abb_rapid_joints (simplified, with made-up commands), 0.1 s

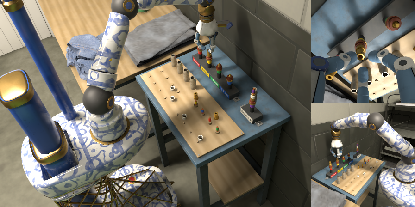R joints -40 45 -44 76 31 71 152, 591 129 141, 0 0 -100, -92 -38 0, 22, tips 0 -19 146, 17 8 147, -16 9 146. Torso joints 498. Base. Camera 1 -877 1101, 19 65 -74, 89 -43 -14
MoveAbsJ [-39.6,44.9,-43.9,76.3,31.0,70.8,151.6], v10, fine, tool0;
g_MoveTo 21.6;
Set_thumb [0.0,-19.4,145.7];
Set_index [16.6,8.1,146.6];
Set_middle [-16.1,9.2,145.8];
Set_torso [498.2];
Set_base [0.0,0.0,0.0];

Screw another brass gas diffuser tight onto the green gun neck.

MoveAbsJ [-39.1,37.8,-41.5,83.8,25.7,68.1,132.3], v300, fine, tool0;
g_MoveTo 27.6;
Set_thumb [0.0,-21.6,146.7];
Set_index [19.9,10.7,146.0];
Set_middle [-18.1,10.5,146.2];
Set_base [-0.1,-0.1,0.0];
